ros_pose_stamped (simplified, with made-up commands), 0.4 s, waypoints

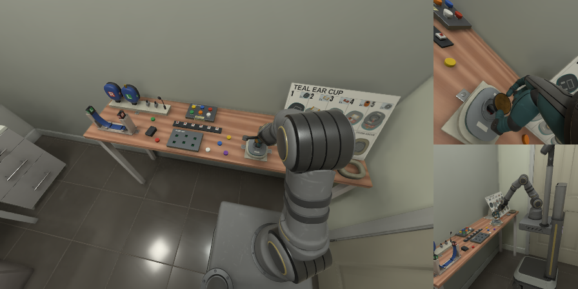R 487 64 834, 0 0 -100, 99 -10 0, 21, tips 14 15 91, 14 62 92, 5 37 55. Base. Camera 9 173 1475, 54 11 -83, 19 -98 0
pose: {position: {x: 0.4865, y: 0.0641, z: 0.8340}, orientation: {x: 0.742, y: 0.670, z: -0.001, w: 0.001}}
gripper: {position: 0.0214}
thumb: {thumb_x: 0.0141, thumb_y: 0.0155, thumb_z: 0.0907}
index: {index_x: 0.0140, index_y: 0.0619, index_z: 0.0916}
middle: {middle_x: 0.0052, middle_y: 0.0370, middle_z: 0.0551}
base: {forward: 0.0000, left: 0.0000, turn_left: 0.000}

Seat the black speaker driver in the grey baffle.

pose: {position: {x: 0.4867, y: 0.0619, z: 0.8120}, orientation: {x: 0.742, y: 0.670, z: -0.001, w: 0.001}}
gripper: {position: 0.0065}
thumb: {thumb_x: 0.0137, thumb_y: 0.0190, thumb_z: 0.0896}
index: {index_x: 0.0142, index_y: 0.0578, index_z: 0.0902}
middle: {middle_x: 0.0052, middle_y: 0.0369, middle_z: 0.0558}
base: {forward: 0.0000, left: -0.0001, turn_left: 0.000}
